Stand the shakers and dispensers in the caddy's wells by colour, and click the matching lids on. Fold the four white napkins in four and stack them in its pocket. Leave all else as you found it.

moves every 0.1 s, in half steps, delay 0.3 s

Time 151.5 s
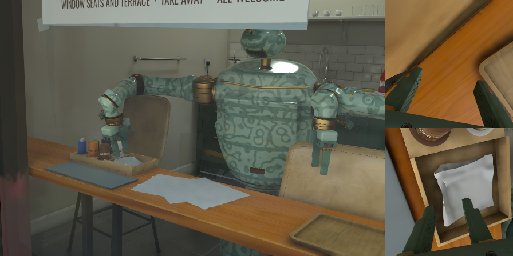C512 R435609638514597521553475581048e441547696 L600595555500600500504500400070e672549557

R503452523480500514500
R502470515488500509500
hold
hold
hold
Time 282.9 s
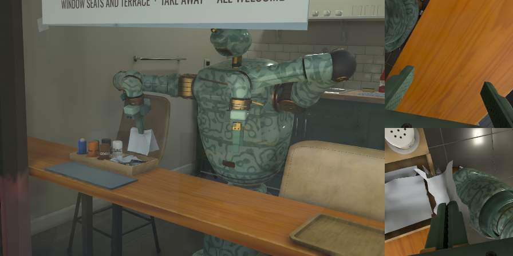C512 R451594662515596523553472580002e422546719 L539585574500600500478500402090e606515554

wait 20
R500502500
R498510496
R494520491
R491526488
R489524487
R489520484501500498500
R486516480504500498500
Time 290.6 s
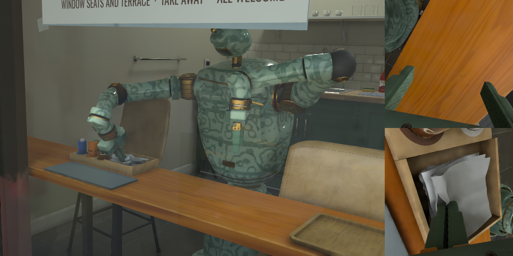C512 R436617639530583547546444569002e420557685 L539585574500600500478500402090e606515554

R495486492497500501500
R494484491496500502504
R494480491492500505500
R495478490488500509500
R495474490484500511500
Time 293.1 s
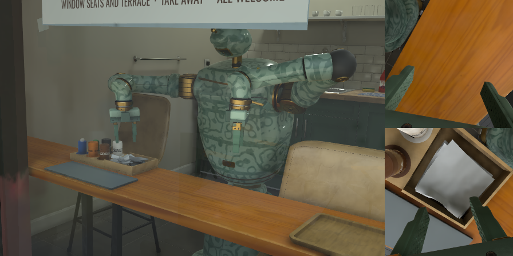C512 R438599642504600503598495520055e420547712 L539585574500600500478500402090e606515554

R505498510498536503503
R506498509498536503500
R506496509499538502503
R506496509499536502500
R505496510501536503503
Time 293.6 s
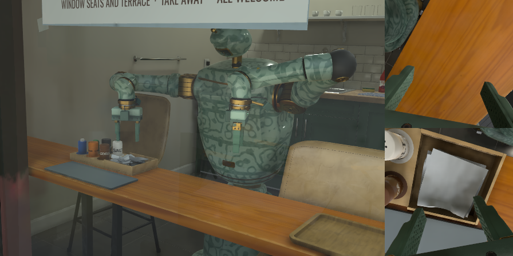C512 R440599645502600501599498486064e421546715 L539585574500600500478500402090e606515554

R505496510501536503500
R506498509499534502500
R504498505499522502500
hold
R502500501
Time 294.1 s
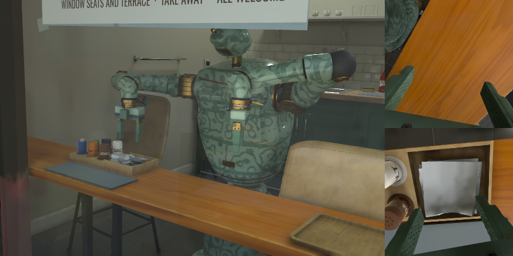C512 R441598647500600500587500450070e421545717 L539585574500600500478500402090e606515554

R502500501
hold
hold
R490520485500500500496
R479542469500500500492
R476554462
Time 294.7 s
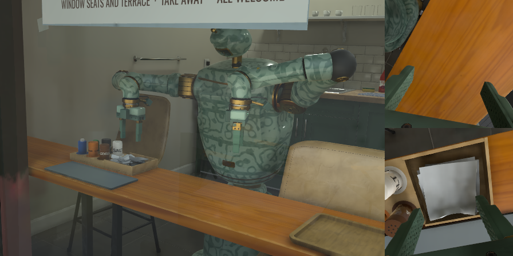C512 R442598648500600500583500445070e421545718 L539585574500600500478500402090e606515554

R477550465
R487544478
R495536492
R500534500
R500534500
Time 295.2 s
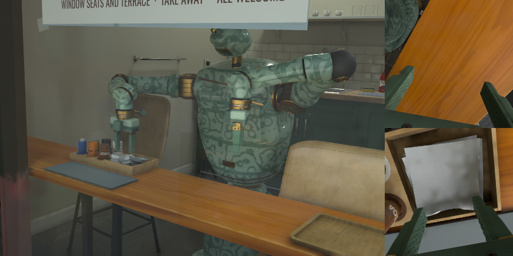C512 R437610639500600501583500445062e420550710 L539585574500600500478500402090e606515554

R500534500
R501532503500500500500
R501524503
R500518500
R500514500
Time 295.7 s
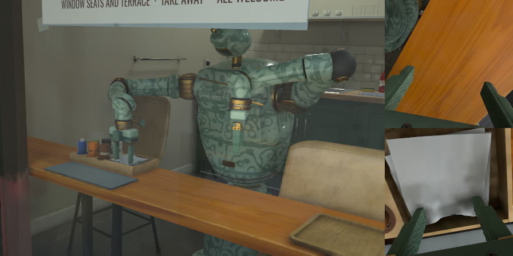C512 R437619639500600500583500445062e420553710 L539585574500600500478500402090e606515554

R502514501
R502514501
R502514501
R501514503
hold
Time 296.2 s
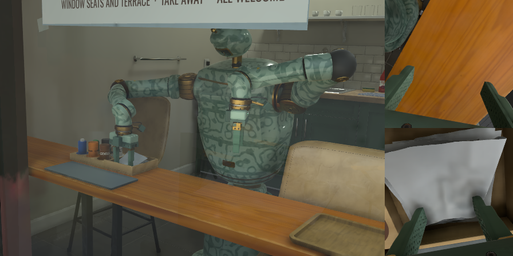C512 R437623639500600500583500445062e420555709 L539585574500600500478500402090e606515554

hold
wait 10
R501504503
R501494503
R502486501
R502478501
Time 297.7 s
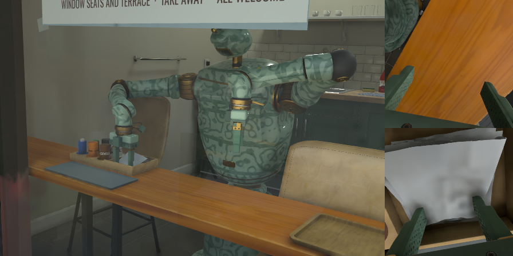C512 R437623639500600499583500445062e420555709 L539585574500600500478500402090e606515554

R502476501
R500472500
R500454500
R500434500
R502424501
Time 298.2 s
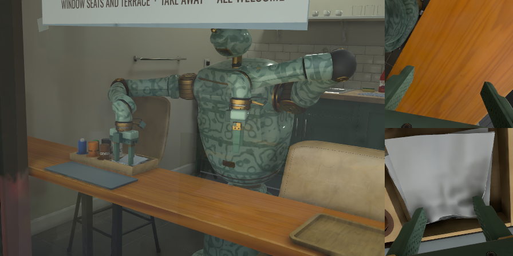C512 R437618639500600500583500445062e420553710 L539585574500600500478500402090e607515554

R502422501
R500424500
R501428498
R503456499
R502484501
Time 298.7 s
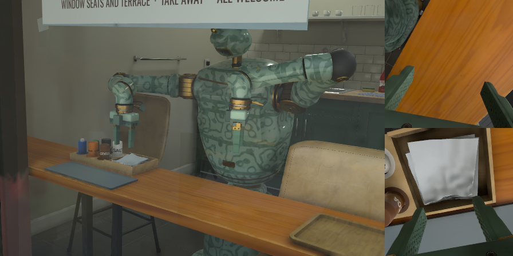C512 R437598639500600500583500445062e420545710 L539585574500600500478500402090e606515554

hold
hold
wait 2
R495472523498500499509
R491442546498498499518
R492430556
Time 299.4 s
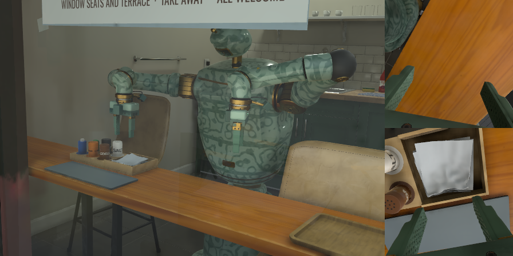C512 R437593639500600501583501445062e420543710 L539585574500600500478500402090e606515554

R491434558500502500500
R487456567502508501500
R486478581502514501505
R487490588501518498500
R486494589501520498500
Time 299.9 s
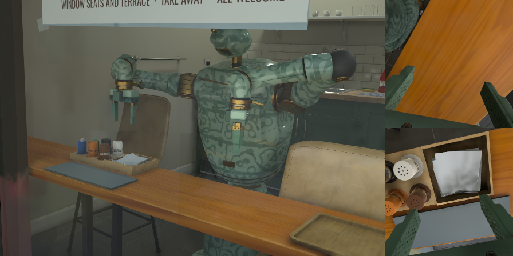C512 R435579650500600499583500445080e423539721 L539585574500600500478500402090e607515554

R485494587502518501500
R484492588502518501505
R484492588503520499500
R484492588503520499500
R484492588502520501500
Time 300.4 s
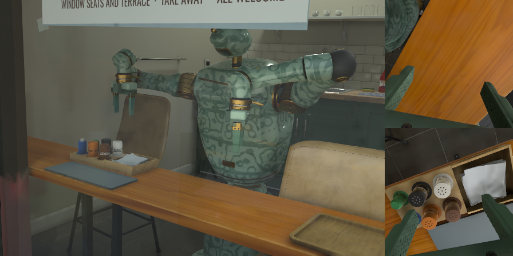C512 R430576674500600499573500431090e435546745 L539585574500600500478500402090e607515554

R486490589502520501505
R486490589503520499500e571482557
R487492583503518499500e569478549
R492494551e543484529
R498498520e515492509
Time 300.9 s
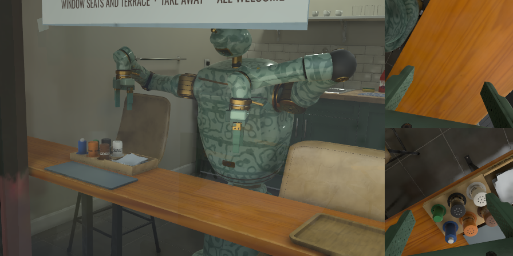C512 R426574695500600499560500420095e448547759 L539585574500600500478500402090e607515554

R499500502
hold
hold
hold
hold
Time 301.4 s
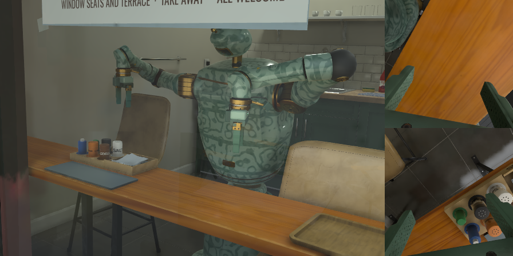C512 R424573707500600500554500416095e458544765 L539585574500600500478500402090e606515554

hold
hold
hold
hold
hold
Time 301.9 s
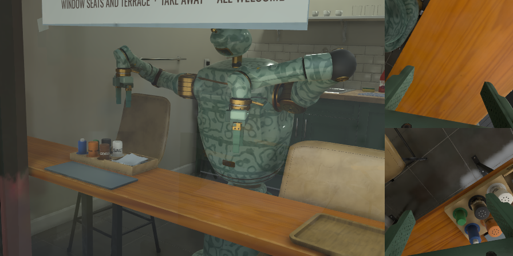C512 R424573707500600500554500416095e458544765 L539585574500600500478500402090e606515554

hold
hold
hold
hold
hold
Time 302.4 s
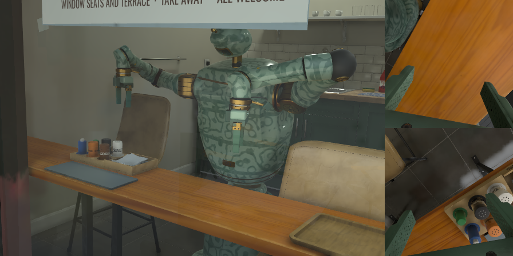C512 R424573707500600500554500416095e458544765 L539585574500600500478500402090e606515554

done
